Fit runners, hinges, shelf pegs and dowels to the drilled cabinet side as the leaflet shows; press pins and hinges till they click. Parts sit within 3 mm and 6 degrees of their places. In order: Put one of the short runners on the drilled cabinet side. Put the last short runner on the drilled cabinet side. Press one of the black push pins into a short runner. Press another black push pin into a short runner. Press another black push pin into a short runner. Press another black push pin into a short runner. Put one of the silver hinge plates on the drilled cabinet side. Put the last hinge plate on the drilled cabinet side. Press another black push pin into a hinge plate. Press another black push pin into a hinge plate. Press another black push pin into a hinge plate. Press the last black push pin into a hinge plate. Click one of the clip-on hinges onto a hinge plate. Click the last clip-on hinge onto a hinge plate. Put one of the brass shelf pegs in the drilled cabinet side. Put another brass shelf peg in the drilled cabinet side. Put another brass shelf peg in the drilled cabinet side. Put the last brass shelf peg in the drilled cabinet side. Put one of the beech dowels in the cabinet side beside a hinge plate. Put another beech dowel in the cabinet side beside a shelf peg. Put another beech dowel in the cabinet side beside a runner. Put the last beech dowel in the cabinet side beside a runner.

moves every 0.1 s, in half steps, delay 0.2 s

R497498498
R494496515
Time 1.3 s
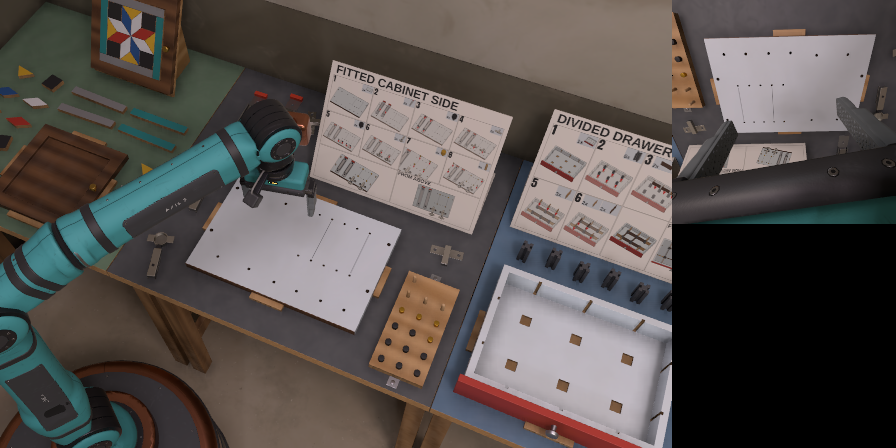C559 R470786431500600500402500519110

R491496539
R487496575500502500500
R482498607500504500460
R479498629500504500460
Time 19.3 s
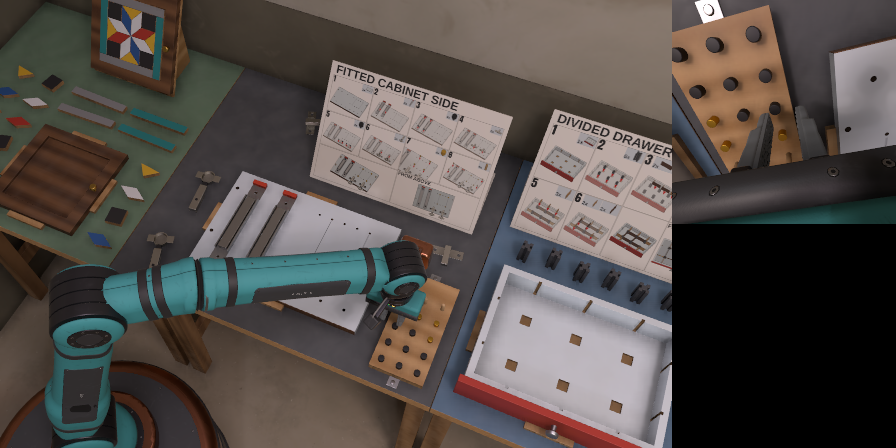C559 R527844398499600500408499539026

hold
hold
R498508499
R499518497
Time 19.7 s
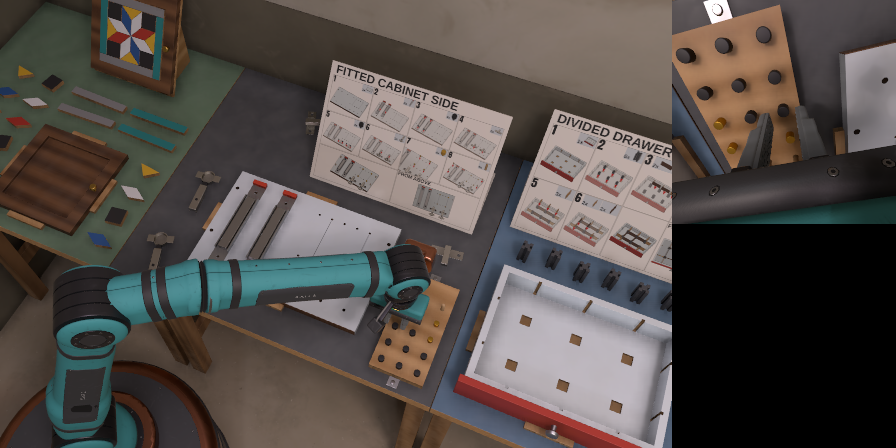C559 R528845397500600500408500539026

R499524497
R498520496
R497512498
R498506499
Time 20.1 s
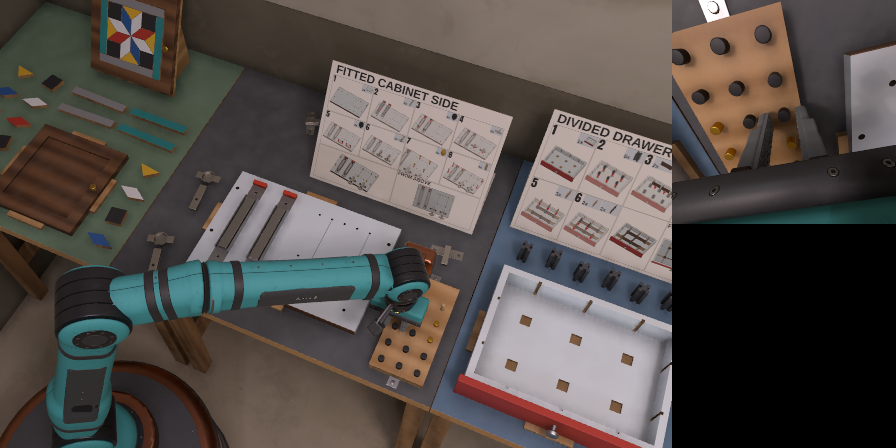C559 R529849396500600500408500539026

R498502499
hold
R498498499500500500474
hold
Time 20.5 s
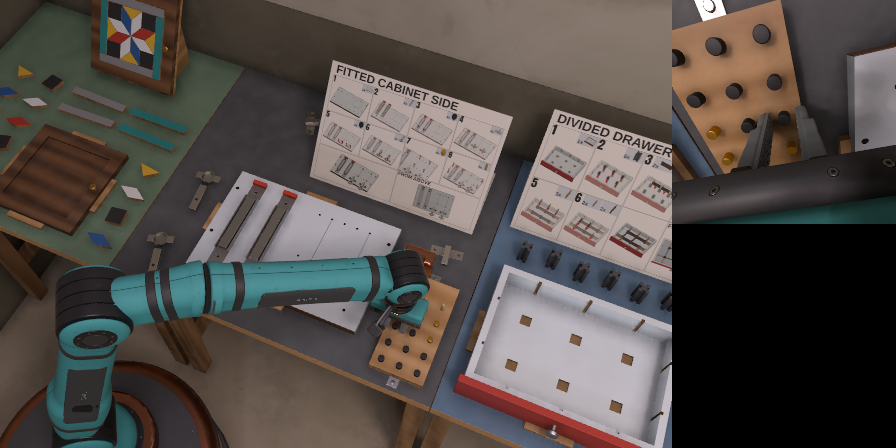C559 R529850396500600500408500539026

hold
hold
R497492498
R494470499
R486448504
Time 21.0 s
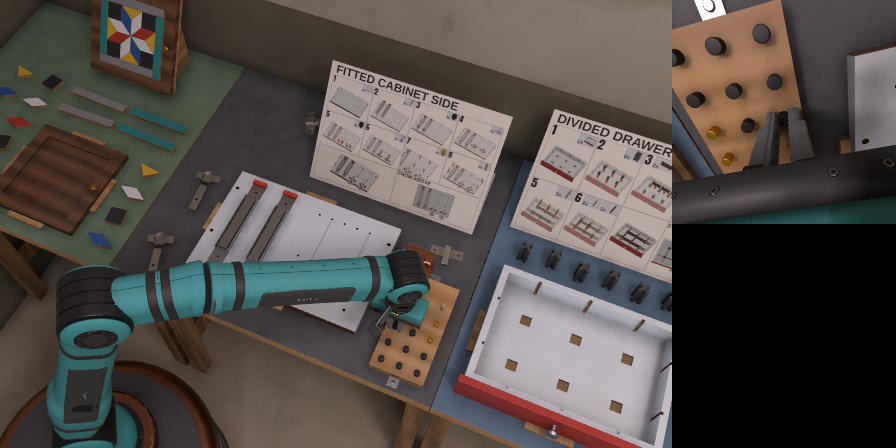C559 R529850397500600500408500539011

R453442517
R411450534
R379470546
R366484552
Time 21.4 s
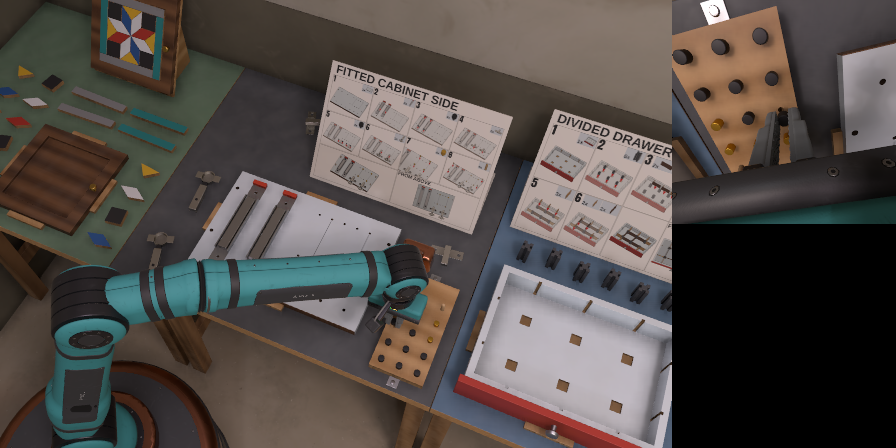C559 R527844397500600500408500539011

R365494554
R365498554
R363496553
R363496553
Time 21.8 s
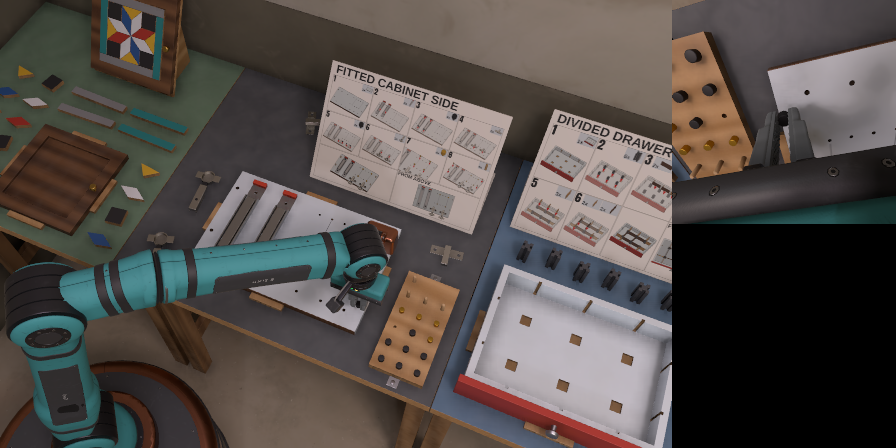C559 R506841406500600499408501539011

R363496553
R363498553
R363498553
R362498555
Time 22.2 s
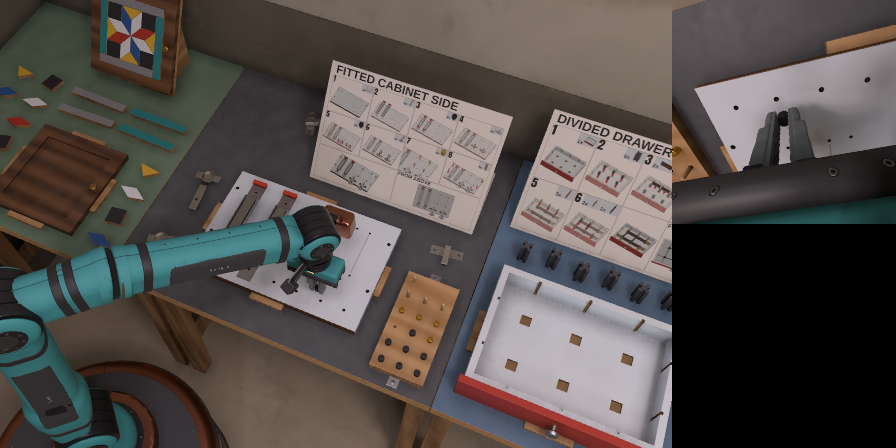C559 R484841415500600499408501539011

R362496555
R362496555
R365496554
R365498554
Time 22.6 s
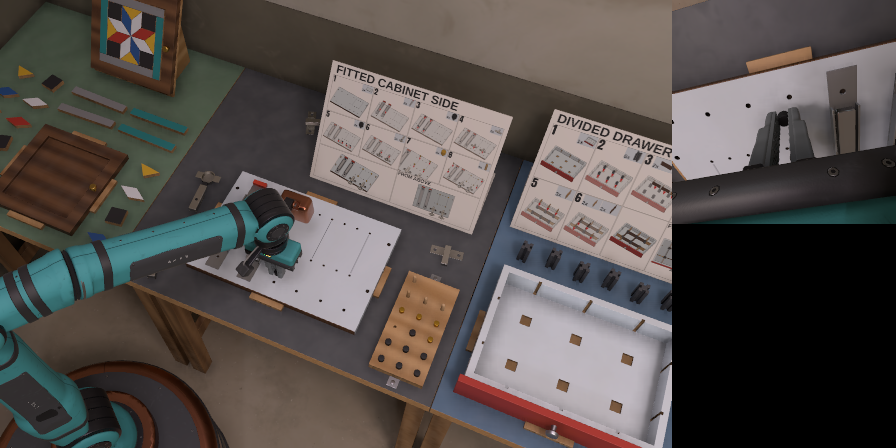C559 R461841425500600499408501539011

R374504550
R386510545
R418520531
R450528519
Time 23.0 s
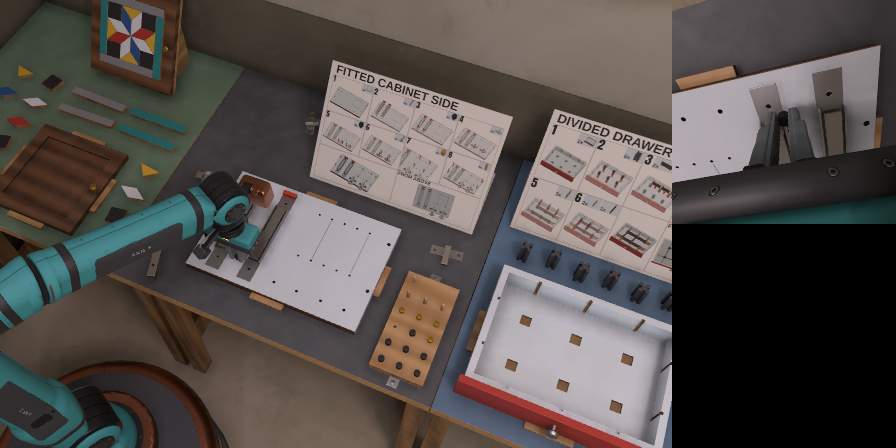C559 R439841434501600499408501539011

R479522509
hold
hold
hold
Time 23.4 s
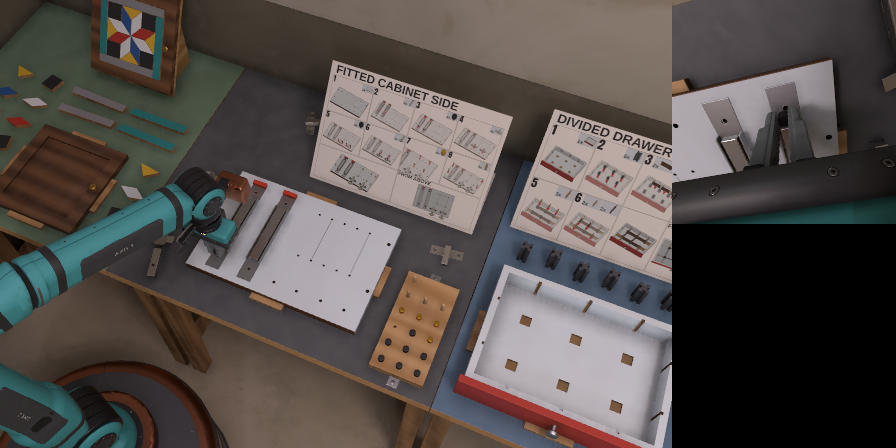C559 R428845439500600500408500539011

R498502499
R498506499
R497512498
R498514499
R498516499
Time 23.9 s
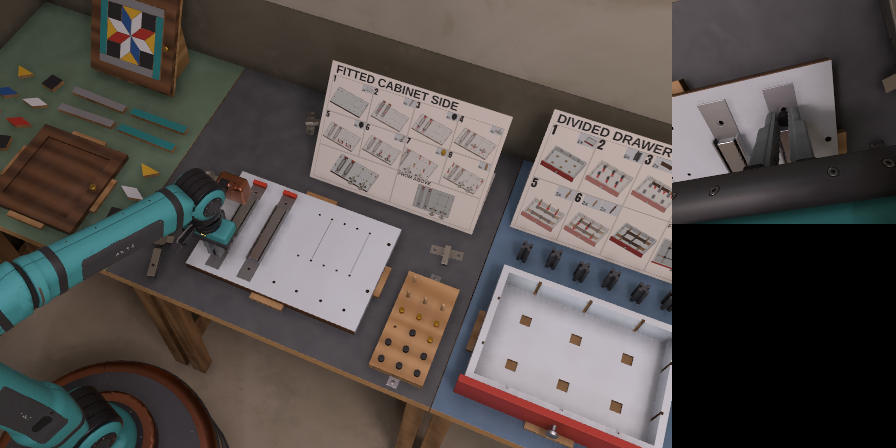C559 R428846439500600500408500539011

R498520499
R498522499
R498524499
hold
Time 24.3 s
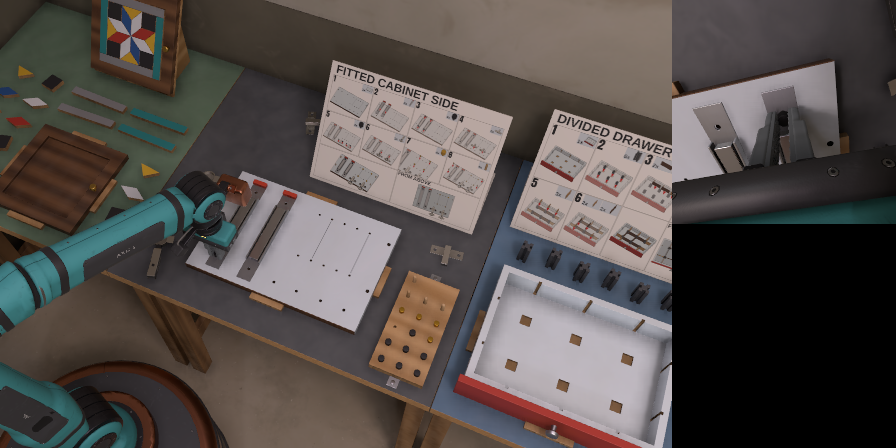C559 R428848439500600500408500539011

hold
R498504499
R498494499
R497492498
hold
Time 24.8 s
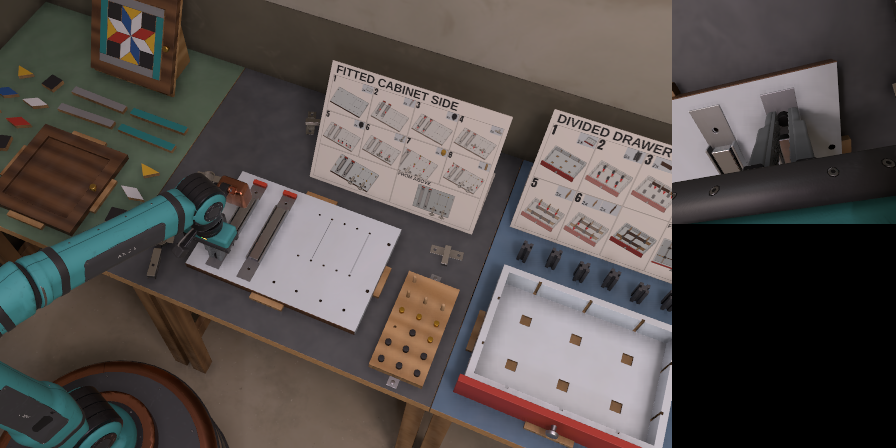C559 R428850439500600500408500539011

hold
R497492498502500501511
hold
hold
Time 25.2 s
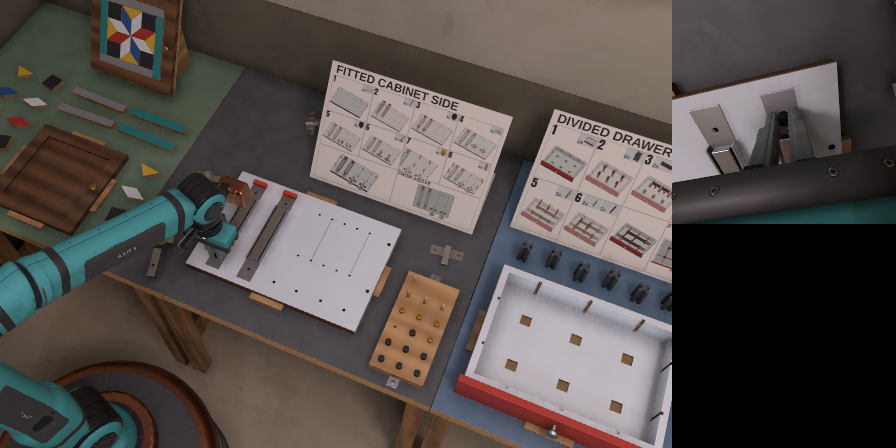C559 R428850439500600500408500539011

hold
R501496498
R508478493
R521462487
R555460469
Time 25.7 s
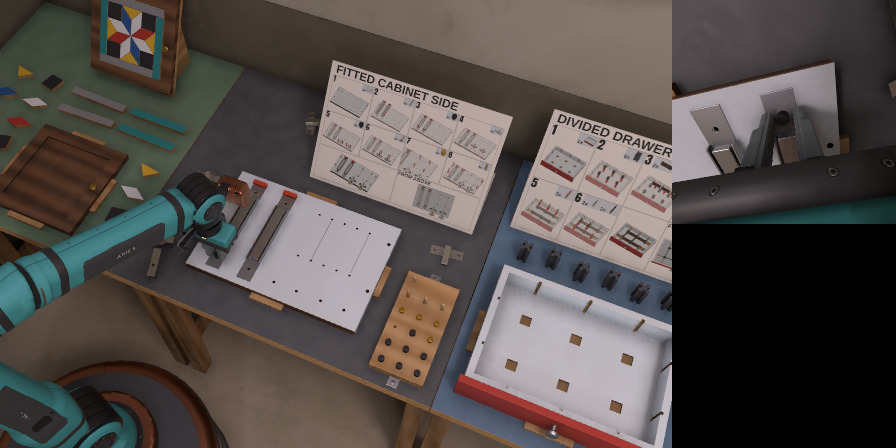C559 R428849439500600500408500539022

R589470454501500498504
R614486438
R623494435
R625498431
